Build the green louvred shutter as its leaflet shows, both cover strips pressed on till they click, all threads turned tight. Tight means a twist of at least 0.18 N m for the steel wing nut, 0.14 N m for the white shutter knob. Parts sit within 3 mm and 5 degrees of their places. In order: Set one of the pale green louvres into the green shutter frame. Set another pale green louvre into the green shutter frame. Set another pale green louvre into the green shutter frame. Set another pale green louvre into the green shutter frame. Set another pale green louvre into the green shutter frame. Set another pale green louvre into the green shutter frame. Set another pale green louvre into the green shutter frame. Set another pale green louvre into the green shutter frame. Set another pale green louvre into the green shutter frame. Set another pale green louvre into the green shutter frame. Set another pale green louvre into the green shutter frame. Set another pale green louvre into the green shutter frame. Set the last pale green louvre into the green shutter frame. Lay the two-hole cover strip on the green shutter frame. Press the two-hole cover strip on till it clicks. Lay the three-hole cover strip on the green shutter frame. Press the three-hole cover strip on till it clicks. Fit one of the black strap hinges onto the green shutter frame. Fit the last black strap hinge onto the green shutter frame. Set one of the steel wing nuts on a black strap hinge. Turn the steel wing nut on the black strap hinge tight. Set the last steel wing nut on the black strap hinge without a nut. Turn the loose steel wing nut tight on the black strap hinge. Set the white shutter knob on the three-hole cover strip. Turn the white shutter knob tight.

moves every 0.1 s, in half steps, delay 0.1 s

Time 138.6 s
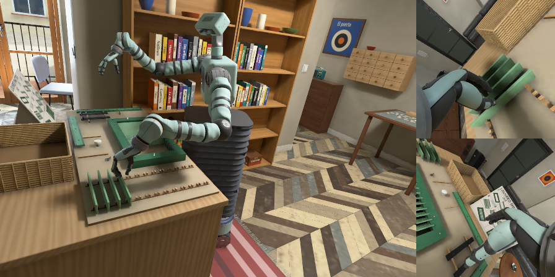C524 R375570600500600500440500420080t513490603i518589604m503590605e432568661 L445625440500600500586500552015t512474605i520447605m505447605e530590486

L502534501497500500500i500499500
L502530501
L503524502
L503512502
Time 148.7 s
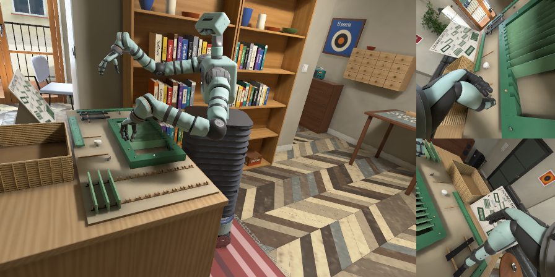C524 R375570600500600500440500420080t513490603i518589604m503590605e433568661 L432615488501600498595498469012t513473605i520449606m506448606e524588485

L473488390500452503500e472484491
L475488389500454503500e468484493
L488494389502452501500e475484494
L504502391499450502500e485486494
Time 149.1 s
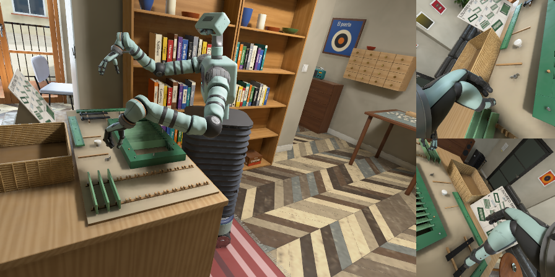C524 R375570600500600500440500420080t513490603i518589604m503590605e432568661 L427612463500600501600500505012t513473605i520449606m506448606e519585483

L523514395497448500500e498492496
L539522404497448500500
L545530416497454500500
L544536431497462500500
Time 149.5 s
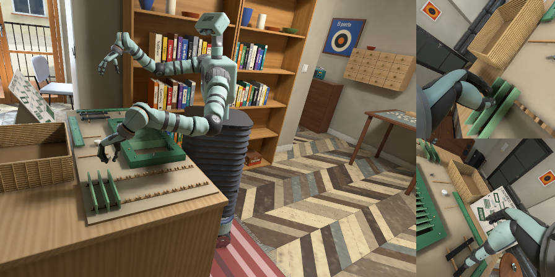C524 R376570600500600500440500420080t513490603i518589604m503590605e432568661 L434616441500600501591500541012t513473605i520449606m506448606e521584483

L530538457498476499500
L513536482498488499500
L504522498
L503508502
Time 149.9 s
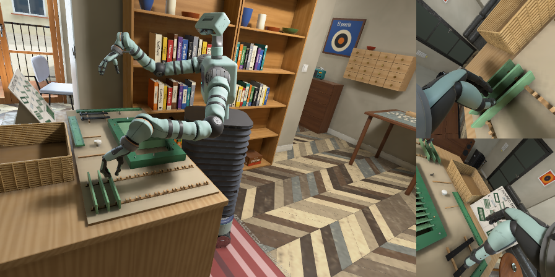C524 R375570600500600500440500420080t513490603i518589604m503590605e432568661 L438623435500600501586500552012t513473605i520449606m506448606e521586484

hold
hold
L504522501t500502500i500498500m500498500
L503542500497500500500t500504500i500496500m500497500
L502544501
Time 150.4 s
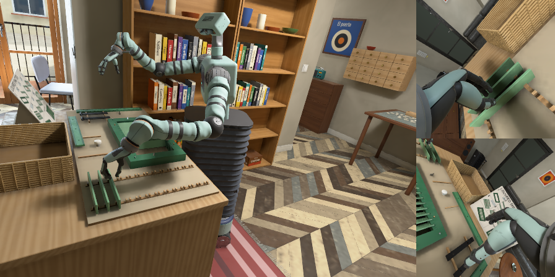C524 R376570600500600500440500420080t513490603i518589604m503590605e432568661 L438627435500600500586500552014t513474605i520448606m506447606e521588485

L502536501
L503522502
hold
hold
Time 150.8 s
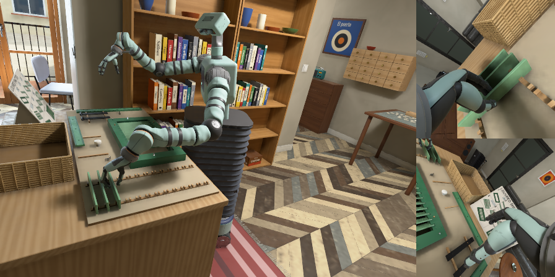C524 R375570600500600500440500420080t513490603i518589604m503590605e432568661 L438633435500600500586501552019t513476605i520445606m506445606e521590486

hold
Lt500498500i500504500m500503500
Lt500494500i500507500m500506500
Li500507500m500506500
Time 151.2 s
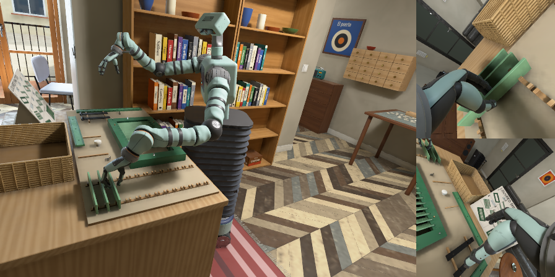C524 R375570600500600500440500420080t513490603i518589604m503590605e432568661 L438633435500600500586501552017t513476605i520446606m506446606e521590486

Lt500495500i500508499m500506499
Lt500495500i500508499m500506499
Lt500495500m500506500
Lt500500499i500501500m500505500
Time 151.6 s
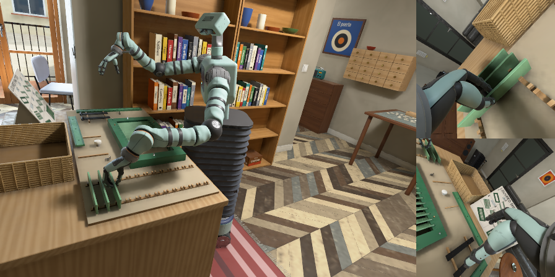C524 R375570600500600500440500420080t513490603i518589604m503590605e432568661 L438633435500600500586501552004t513470605i521455606m506454605e521590486

Lt501494498i499503499m499501499
Lt501488496i498505498m499503497
Lt501484494i498507497m499505496
L500498503
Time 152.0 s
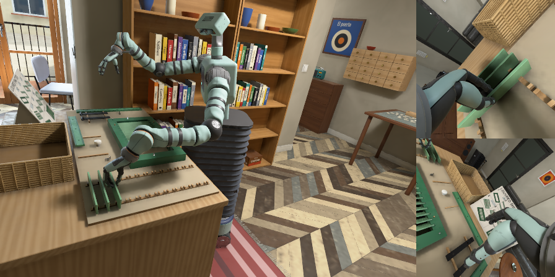C524 R375570600500600500440500420080t513490603i518589604m503590605e432568661 L438633435500600500586501552002t513469605i520455606m505455605e521590486

L500480503i498508497
L500456503t501487495m499506497
L495436514500508500500
L484428531501516498500
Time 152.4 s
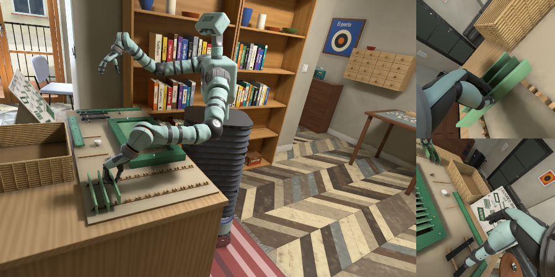C524 R375570600500600500440500420080t513490603i518589604m503590605e432568661 L438626435500600499586501551001t512468604i520455606m505454605e522587484

L468436559501530498500
L454454588501544498500
L458470603499552494500e473496500
L469478609497554490500
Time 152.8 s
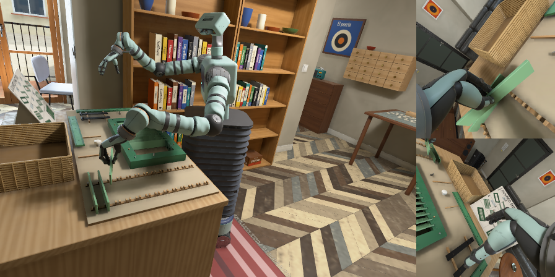C524 R375570600500600500440500420080t513490603i518589604m503590605e432568661 L430614450501600499596499527001t512469604i520455606m504454605e518584482

L490490610496550485500
L507500610493548480500
L520508610491548476500
L527510610490546473500e484482495
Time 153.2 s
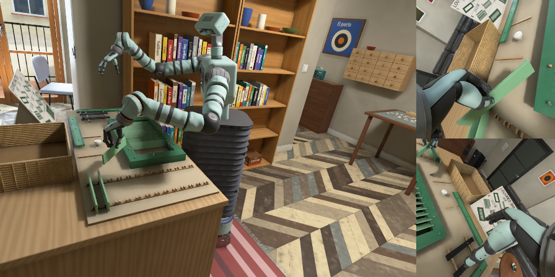C524 R375570600500600500440500420080t513490603i518589604m503590605e432568661 L429612474513599491598486489001t512469604i520455606m504454605e517581481

L529512609489544472500e475484496
L527514610489546472500e467484498
L529514612489546472500e457484500
L530514610489544472500t502487496i498509497m500507497e446488505
